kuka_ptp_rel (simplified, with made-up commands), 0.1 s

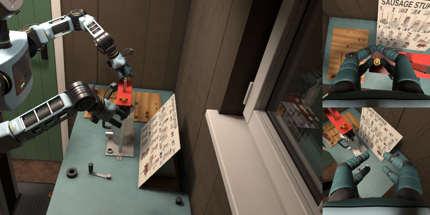R joints 81 74 -55 98 -70 75 -114, 534 -291 1219, 46 54 -71, 76 -64 0, 28, tips 19 -22 131, 19 22 131, -19 22 131, -19 -23 131. L joints 108 45 -97 109 -109 80 -18, 559 163 1130, 55 7 -83, 10 -100 -2, 0, tips 19 8 130, 19 -6 131, -19 -13 132, -19 17 132. Torso joints 751. Base. Camera 571 -1144 1870, 11 82 -57, 99 -4 13

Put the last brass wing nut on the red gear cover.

R: PTP_REL {A1 0.01, A2 -0.06, A3 -0.01, A4 -0.07, A5 -0.02, A6 0.02, A7 -0.01}
R: GRIP(28.6)
L: PTP_REL {A1 -0.04, A2 0.00, A3 -0.13, A4 -0.14, A5 -0.05, A6 -0.17, A7 -0.09}
